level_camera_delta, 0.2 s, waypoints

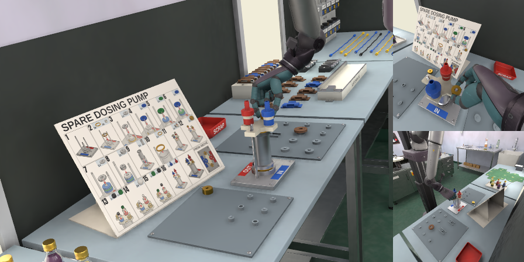R 133 407 1263, -20 88 -43, -91 -1 41, 13, tips 15 25 124, 15 62 125, 7 44 64, -10 41 57, -21 41 52. Base. Camera 1369, -4 32 95, 99 13 0

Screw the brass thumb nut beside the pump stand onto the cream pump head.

R502501498500565499487t502515496i502489496m500500499r499500499l500500500 B500500500
